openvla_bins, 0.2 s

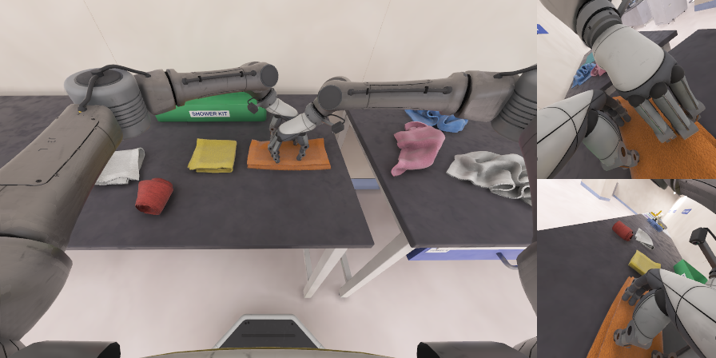R 65 -70 651, 0 66 75, -100 0 0, 53, tips 13 16 134, 25 86 135, 6 85 135, -12 86 131. L 60 -137 711, 0 66 75, -100 0 0, 53, tips 13 -16 134, 25 -86 136, 7 -86 135, -11 -86 131. Base. Head 0 49. Camera 483, 0 -66 -75

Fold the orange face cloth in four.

126 131 131 129 128 127 130 128 128 128 128 128 128 128 128 128 128 128 128 130 131 131 128 128 128 131 128 128 128 128 128 128 128 128 128 128 128 128 128 128 128 128 128
